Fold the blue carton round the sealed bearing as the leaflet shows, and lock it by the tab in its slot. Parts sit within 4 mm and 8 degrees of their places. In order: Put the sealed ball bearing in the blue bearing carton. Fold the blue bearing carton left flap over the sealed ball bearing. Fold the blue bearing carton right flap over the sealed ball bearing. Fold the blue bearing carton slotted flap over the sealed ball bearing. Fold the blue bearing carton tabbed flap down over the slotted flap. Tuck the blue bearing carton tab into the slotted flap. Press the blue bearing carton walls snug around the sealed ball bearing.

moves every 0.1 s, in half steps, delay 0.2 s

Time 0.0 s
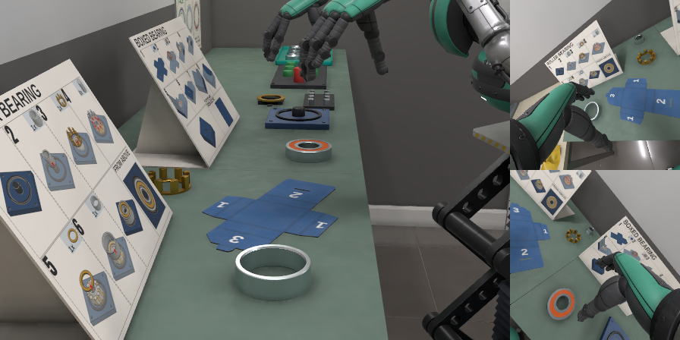C519 R519553578499600500403499478096t515488623i521606624m504606625r487607622l472604602e587497658 L531544484500600500598500521096t515512623i521394624m504394625r487393622l472396602e592553440

hold
B500503496
B501511487
B502522474
B503533460
B504543448
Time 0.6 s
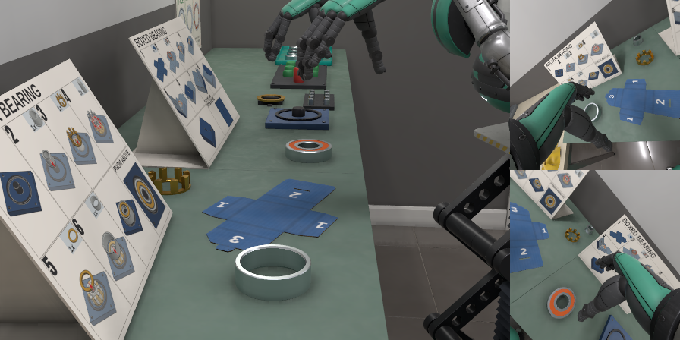C519 R522553579499600499402499483096t515488623i521606624m504606625r487607622l472604602e591497656 L528544485500600500599500517096t515512623i521394624m504394625r487393622l472396602e589553437

B506551438
B507557430
B508562424
B509564421
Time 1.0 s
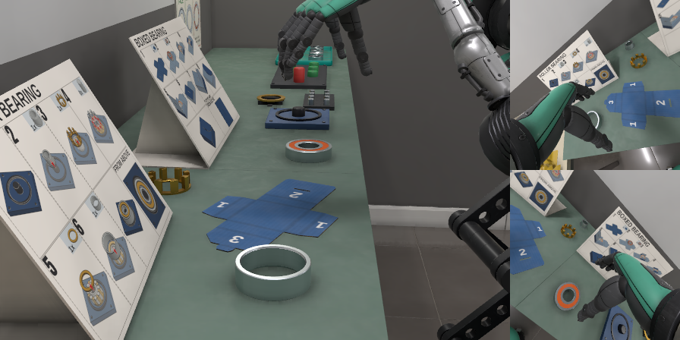C519 R529553578499600500400499497096t515488623i521606624m504606625r487607622l472604602e610497643 L521544483500600500600500502096t515512623i521394624m504394625r487393622l472396602e573553428

B509564422
B508562425
B507558430
B506551437
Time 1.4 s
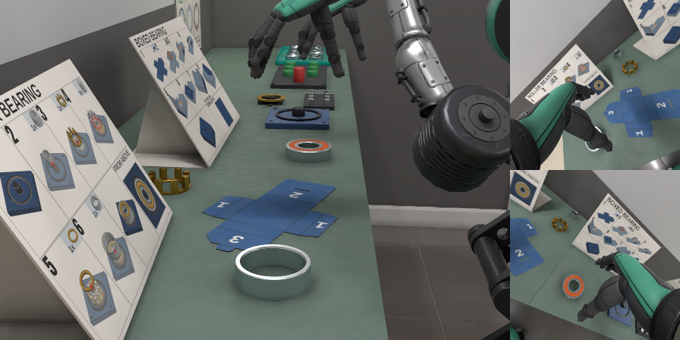C519 R539553575499600500402499519096t515488623i521606624m504606625r487607622l472604602e632497621 L511544484500600500598500480096t515512623i521394624m504394625r487393622l472396602e549553419

B504542448
B503533460
B502522473
B501511487
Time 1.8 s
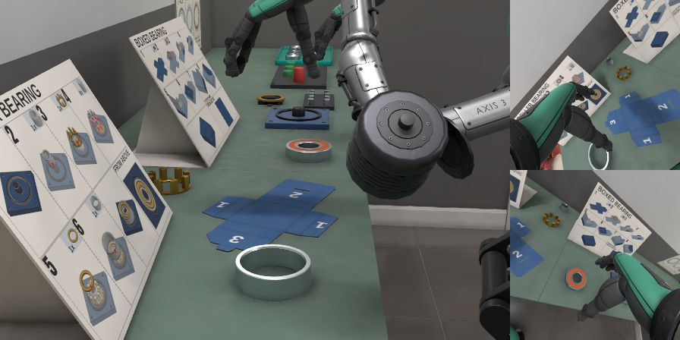C519 R545553572499600500406499534096t515488623i521606624m504606625r487607622l472604602e645497603 L504545486500600500594500466096t515512623i521394624m504394625r487393622l472396602e532553416

hold
hold
R502500503
hold
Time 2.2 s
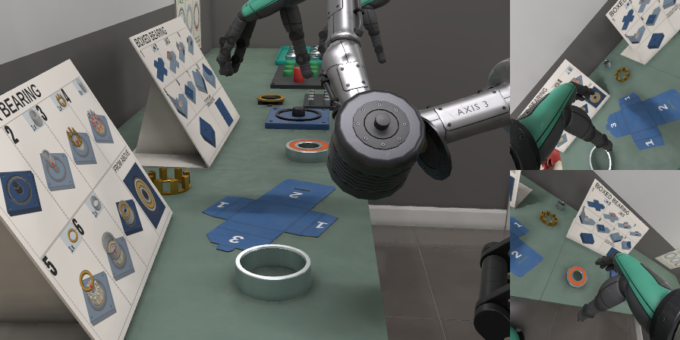C519 R546553572499600500407499536096t515488623i521606624m504606625r487607622l472604602e646497600 L503544487500600500593500463096t515512623i521394624m504394625r487393622l472396602e529553416

hold
Rt500499500i500501500
Rt500494498i500507497m500504498r500502499
Rt500486493i500516491m500512493r500508496l500504497
